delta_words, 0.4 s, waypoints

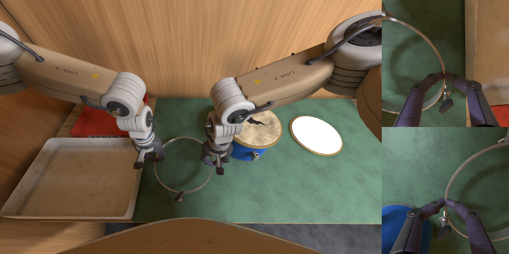R 79 518 219, 0 100 -1, -100 0 6, 0, tips 0 -7 144, 0 6 145. L -134 517 233, 0 100 -1, -100 0 8, 0, tips 0 5 145, 0 -7 146. Base. Head 0 53. Camera 581, 0 80 59, 100 0 0

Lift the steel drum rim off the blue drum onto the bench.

R down 15 away 11 ccw 6t500536472i500452454 L down 15 near 11 ccw 6t500464472i500549452 B500500500 E501500
